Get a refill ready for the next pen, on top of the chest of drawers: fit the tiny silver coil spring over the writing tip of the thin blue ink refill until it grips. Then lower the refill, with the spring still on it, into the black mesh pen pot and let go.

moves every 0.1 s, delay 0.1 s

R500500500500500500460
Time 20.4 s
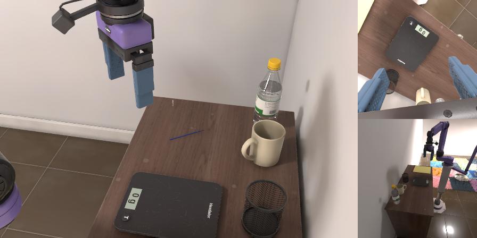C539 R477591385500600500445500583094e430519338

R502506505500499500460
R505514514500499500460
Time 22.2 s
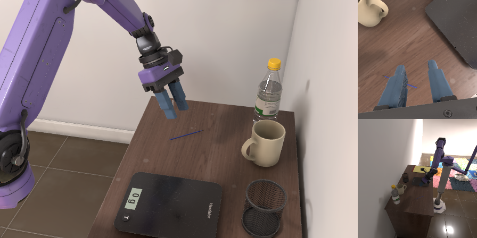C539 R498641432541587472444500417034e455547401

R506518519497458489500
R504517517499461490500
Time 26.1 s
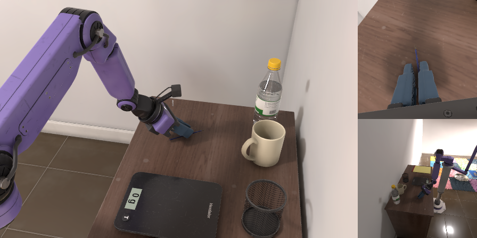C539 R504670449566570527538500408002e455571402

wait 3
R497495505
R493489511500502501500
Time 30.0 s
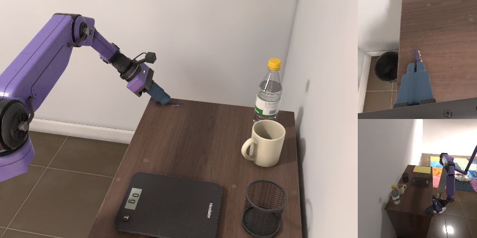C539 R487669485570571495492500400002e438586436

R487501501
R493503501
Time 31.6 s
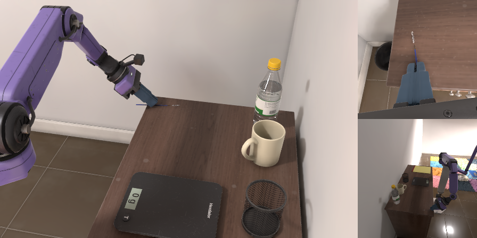C539 R479669483568574500499500400002e435581434

R503500500500499500500
R504500500
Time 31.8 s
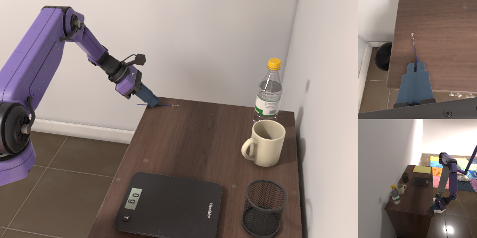C539 R480669483568574500499500400002e435582434

R505500500
R505500500
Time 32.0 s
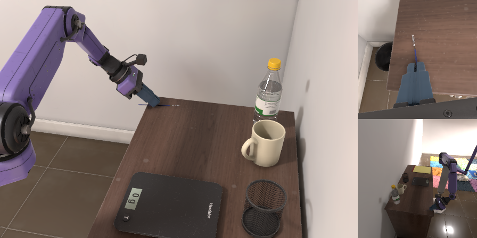C539 R481669483568574500500500400002e436581433

R505500500
R506501500
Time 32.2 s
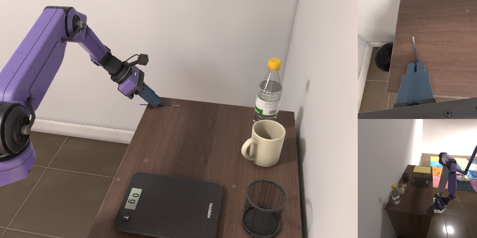C539 R482669483568574500500500400002e437582433

R507501500
R506500500
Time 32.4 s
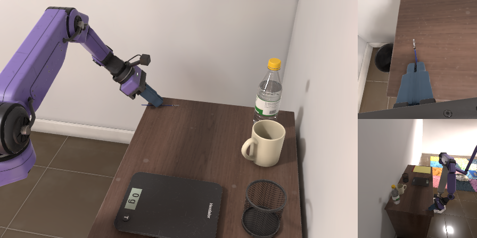C539 R483670483568574500500500400002e437582433

R505499500
R504499500
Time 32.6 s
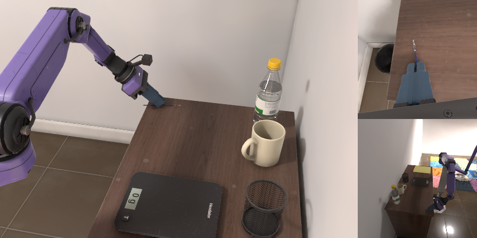C539 R484670483568574500500500400002e438582433

R503500500
hold
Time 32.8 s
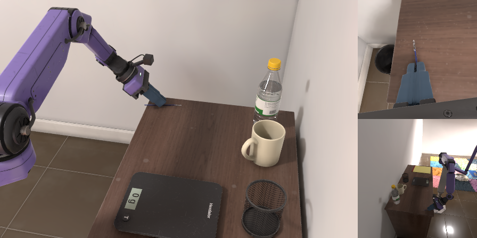C539 R485669483568574500500500400002e439582433

hold
hold
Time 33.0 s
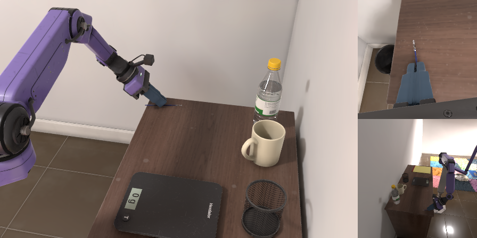C539 R485670483568574500500500400002e439582433

R501491498500500499500
R502482496500500497500
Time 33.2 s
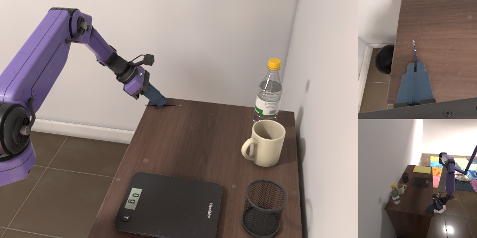C539 R485669482568573500500500400002e439582433

R503477490500501492500
R505474484499502486500
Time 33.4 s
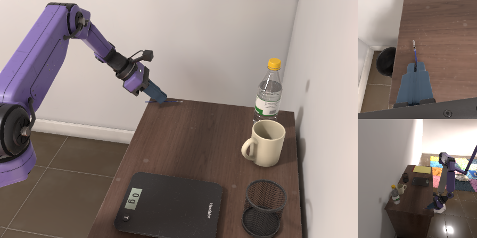C539 R486664481570571500500500400002e439579432

R508473476499504478500
R511474468498506472500
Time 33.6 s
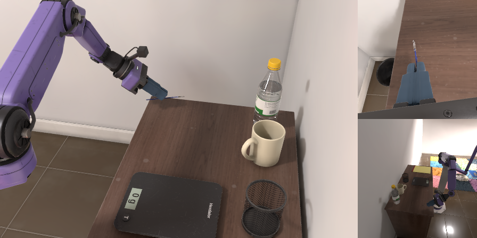C539 R487658477579561498498500400002e437576430

R514476461497510469500
R515479455497513469500e500522498
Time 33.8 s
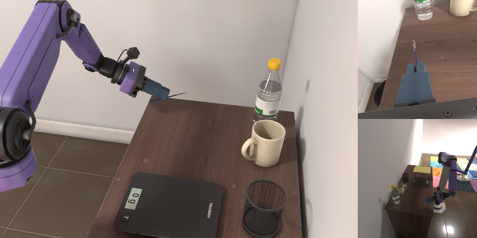C539 R490652469590542493493500400002e435577429

R518481450496515473500
R520484446495517479500
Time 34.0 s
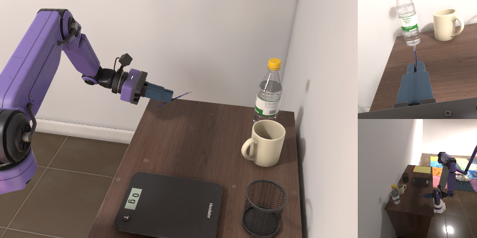C539 R494648459596520483483500402002e435581429

R522487444496518488500
R524490443498519496500
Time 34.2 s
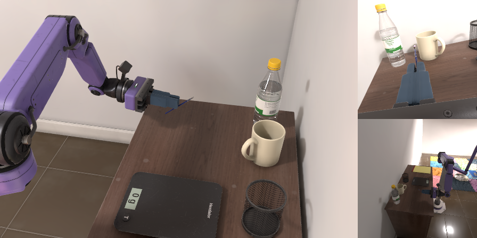C539 R498645447595506470470500405002e438584428

R525492443502519505500
R525495445506517511500e529473473
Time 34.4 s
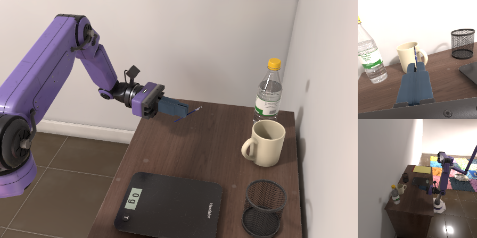C539 R504643434590506456456500410002e444583425

R525497448510516516500e528466466
R523499451514514519500e528461462
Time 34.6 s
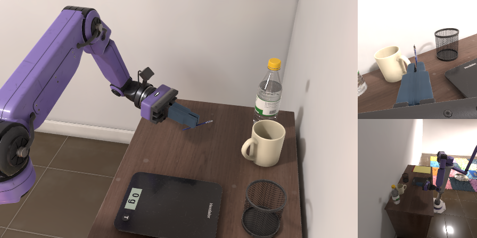C539 R510642422582517446445500416002e450577420

R522500454516512521500e526460457
R521502457517510520500
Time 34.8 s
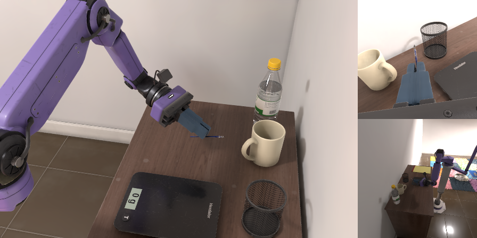C539 R515641411572536441437500423002e457568411

R519503464516507517500
R516504471514505514500
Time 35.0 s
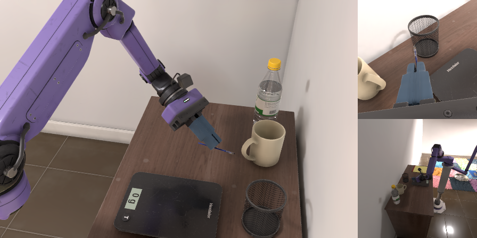C539 R520642402561554442431500427002e462560401

R513505477509503510500
R510505483505500506500
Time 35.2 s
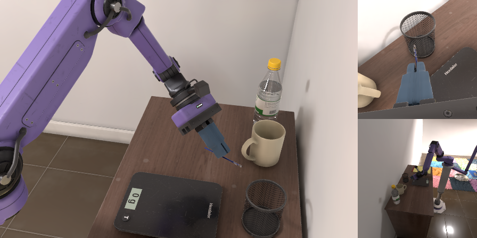C539 R523643396554565446429500430002e466555393

R506503492
hold
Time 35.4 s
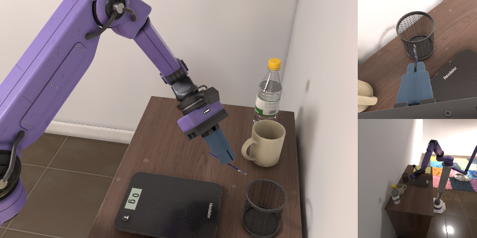C539 R525644393552568448429500429002e469553389

R500500500
hold
hold
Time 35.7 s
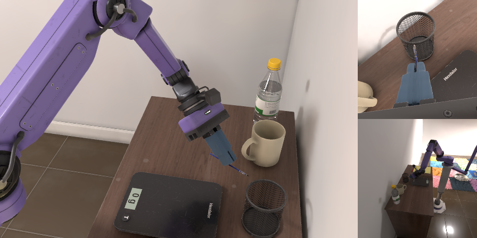C539 R525644393552568448429500429002e469553388

R500500497
R501501495
